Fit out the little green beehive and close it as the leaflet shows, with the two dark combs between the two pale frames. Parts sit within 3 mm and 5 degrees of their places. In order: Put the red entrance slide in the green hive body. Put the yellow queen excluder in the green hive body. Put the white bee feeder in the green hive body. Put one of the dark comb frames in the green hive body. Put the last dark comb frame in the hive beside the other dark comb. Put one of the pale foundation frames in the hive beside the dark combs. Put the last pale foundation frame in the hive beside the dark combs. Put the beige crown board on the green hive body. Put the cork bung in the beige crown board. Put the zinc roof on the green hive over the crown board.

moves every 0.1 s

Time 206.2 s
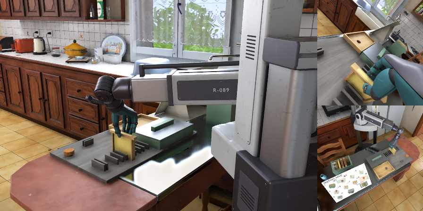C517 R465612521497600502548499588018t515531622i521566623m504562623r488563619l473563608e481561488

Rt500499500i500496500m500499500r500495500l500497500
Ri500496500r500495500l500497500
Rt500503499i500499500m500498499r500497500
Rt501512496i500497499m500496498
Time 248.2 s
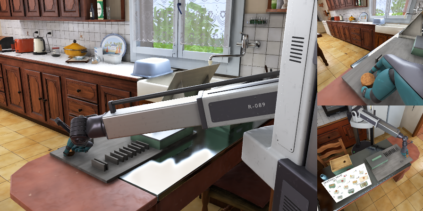C517 R413632524442579521534500594018t515523622i515577623m506536587r491531578l482532570e459590480

Rt500499500
Rt500507498i500491499m500500498r500500499
Rt501514496i502485498m500498496r500499496l501500497
Rt501521494i502481497m500498496l502499496
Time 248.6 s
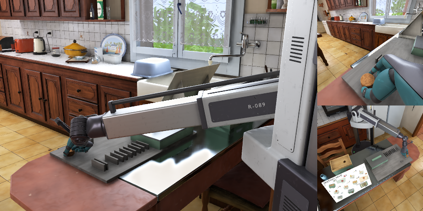C517 R413632524442579521534500594016t515523622i515573623m506536586r491531578l482532570e459590480

Rt502520494m500498496r500499496
Rt502520494i502481497m500498496r500499496l502499496
Ri502480496m500498496r500499496l501499496
Rm500499496r500499496
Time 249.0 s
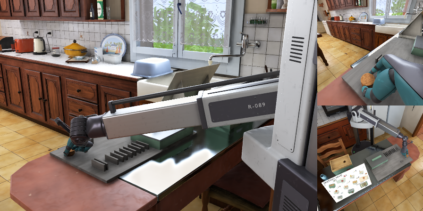C517 R413632524442579521534500594014t515524622i515573623m506533581r492530573l483530564e459590480

Rm500499496r500499496l501499496
Rm500499496r500499496l501500497
R501495501m500499496r500499496
R501488501m500499496r500499496l500501498
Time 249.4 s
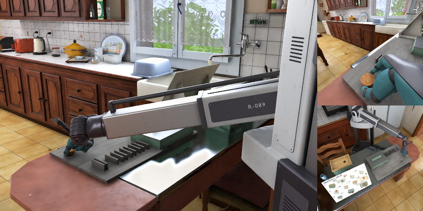C517 R413631524442579521534500594013t515524622i514573623m507532576r492529569l484530560e459589480

R501482501m500499496r500499496
R500478501
R500479501m500500497r500500497l500501499
R500483501
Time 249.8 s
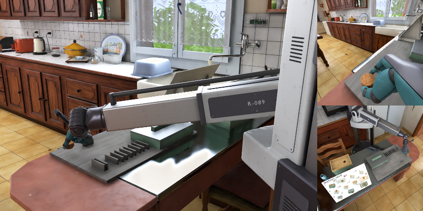C517 R413623524442579521534500594013t515524622i514573623m507531572r492528566l483531558e460582480

R501490501
R501495502m500501498r500501498
hold
hold
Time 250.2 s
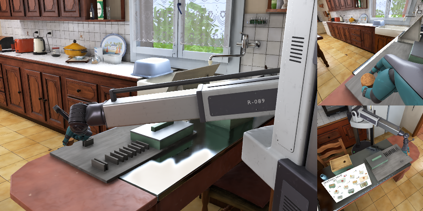C517 R413621524442579521534500594014t515524622i514573623m507532570r492529565l483531557e460580481

hold
R509493507500500502500
R518487515500500503500
R530482524501501504500
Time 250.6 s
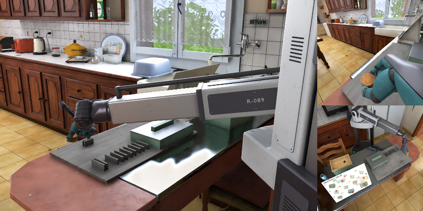C517 R418617528440577521534501594014t515524622i514573623m507532570r492529565l483531557e464578483

R538481529501501504500
R542481532501501504500
R544481534501501504500
R544482533502501504500
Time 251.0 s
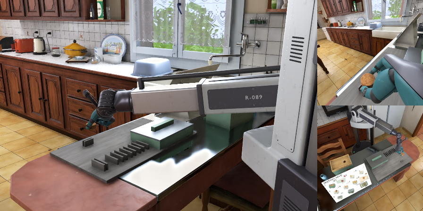C517 R435609540436573523535501594014t515524622i514573623m507532570r492529565l483531557e481572492

R545482534502501504500
R544483533502502503500
R545484533502502502500
R546485532502501502500
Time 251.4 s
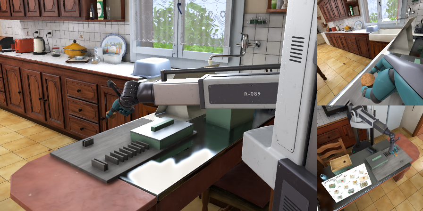C517 R451603552434570526537500593014t515524622i514573623m507532570r492529565l483531557e499568501

R547485532502501502500
R547486532503501501500
R547487532503502501500t501519495r500500498
R547487531
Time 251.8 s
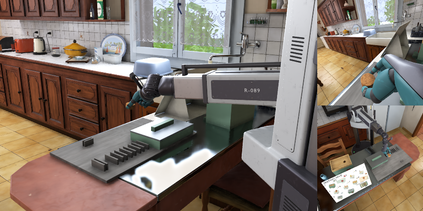C517 R473597566433568530538497592014t515524622i514573623m507532570r492529564l483531557e517564510

R547487531502501500500
R548488531502501500500
R548490531502502499500
R549491530
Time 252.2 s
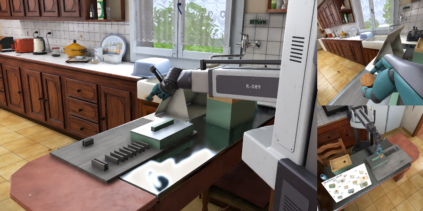C517 R493592579434567532539495592014t514524622i514573623m507532570r492529564l483531557e535561518

R549491529501502499500
R550491529501502499500
R550492529501502498500
R549494529500501497500
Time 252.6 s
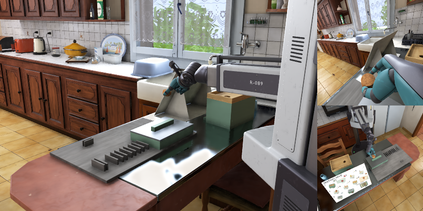C517 R514588590436568534541493591014t514524622i514573623m507532570r492529564l483531557e551558526

R550495529500501497500
R551495528500502498500
R551496527500502498500
R551497526499501497500
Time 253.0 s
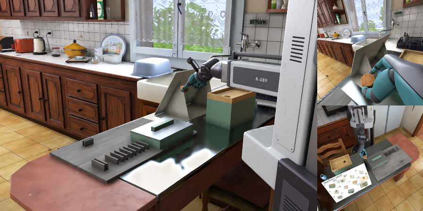C517 R532587600438570535542492591014t514524622i514573623m507532570r492529564l483531557e567556535

R552498526498501497500
R552500525498502497500
R553501525498502497500
R552503525497501498500
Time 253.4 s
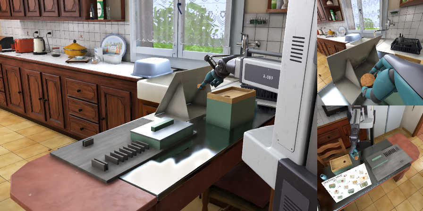C517 R557587611442574533543493590014t514524622i514573623m507532570r492529564l483531557e582554544

R552504525496501498500
R552506523496502498500
R552508522496502498500
R548511520496501498500
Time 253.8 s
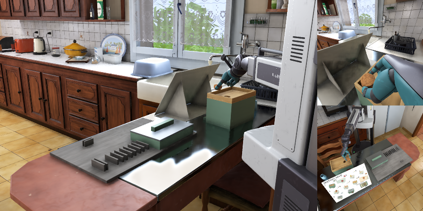C517 R579590620444577530544498590014t514524622i514573623m507532570r492529564l483531557e598554553

R542514518496501498500
R530516512497501499500
R518517507
R508511503
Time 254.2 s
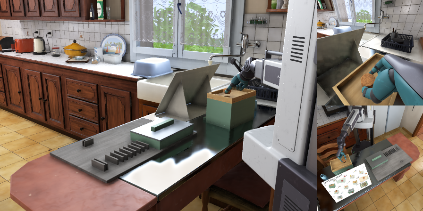C517 R590596624445579527544500590014t514524622i514573623m507532570r492529564l483531557e609557560

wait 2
R500500501
hold
R500500501499500500500t503520494
R500502500
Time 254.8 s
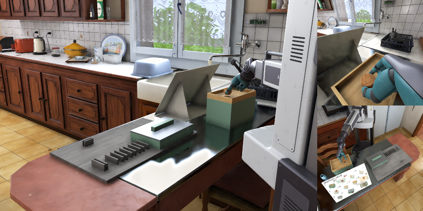C517 R590596624445579527545500590014t514524622i514573623m507532570r492529564l483531557e609558560

R500505500500500500500
R500507500
R500506500
R501504501
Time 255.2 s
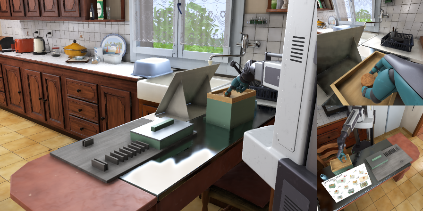C517 R590599624445579527545500590014t515524622i514573623m507532570r492529564l483531557e609560560

R501503501
R500503501
R500504501
R500504501
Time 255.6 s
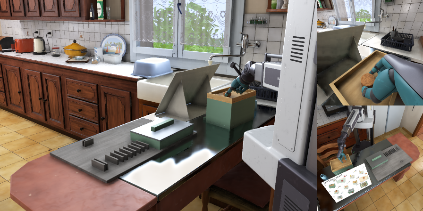C517 R590600624445579527545500590014t515524622i514572623m507532570r492529564l483531557e609561560

hold
hold
hold
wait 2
R501501500
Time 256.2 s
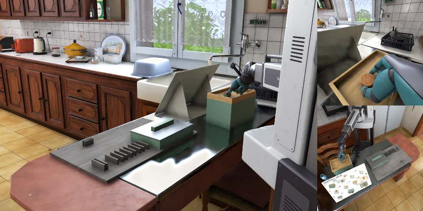C517 R590600624445579527545500589014t515524622i514572623m507532570r492529564l483531557e609562560

hold
hold
hold
Rt501510498i502490499r500500499
Rt499500500i499500500r500500499
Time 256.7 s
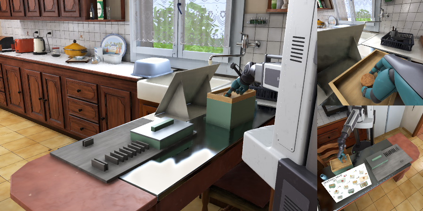C517 R590601624445579527545500589014t515523622i515573623m507532570r492529564l483531557e609562560

Rt500499500i500501500r499500500
Rr499500500
Rt500499500i501500500r500500499
Rt500499500i500501500r500500499
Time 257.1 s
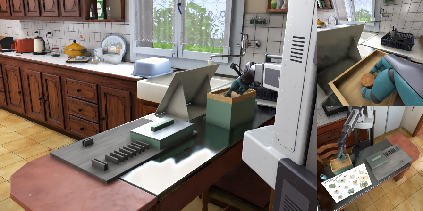C517 R590601624445579527545500589017t515522622i515575623m507532570r492529564l483531557e609562560

Rt500495500i500505500m500500501r500500501l500500501
Rt500492500i500506500m500500503r500500505l499501504
Rt500494500i500504500m500502511r499501509l500500506
Rt500497500i500501500m500502509l500500510
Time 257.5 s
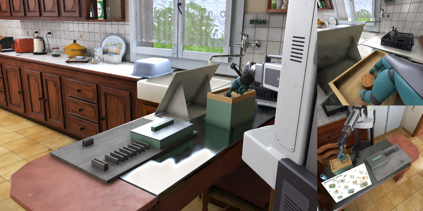C517 R590601624445579527545500589026t515515622i515580623m507533576r492529571l482532561e609562560

R500497501i500499500m500502508r499502508l500501507
R500491501t500501500
R500484500m500501503l500501502
R500477500m500501503r500501502l500500504
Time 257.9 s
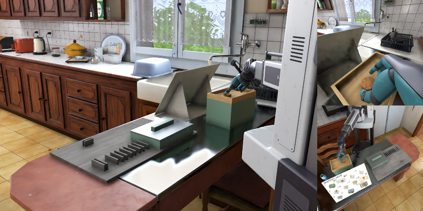C517 R590596624445579527545500589026t515516622i515579623m507535581r491531577l482532567e609559560

R500476501m500501503
R500479502m499501503l500500502
R500486501m499501503l500500501
R501493501
